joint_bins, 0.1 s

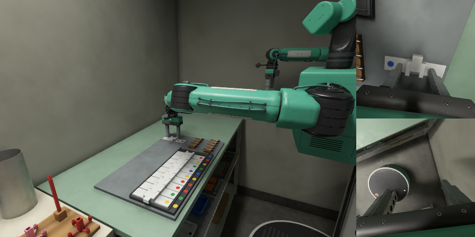R joints 24 111 -7 126 -64 92 -149, 360 -451 267, 0 0 -100, 0 -100 0, 110. L joints 94 17 -108 64 -79 77 -35, 730 110 43, 0 0 -100, 98 17 0, 57. Torso joints 554. Base. Camera 84 869 465, 59 -75 -30, -79 -61 -4

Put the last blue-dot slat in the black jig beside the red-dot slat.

128 128 128 128 128 128 128 255 127 128 128 128 127 127 128 133 128 128 128 128
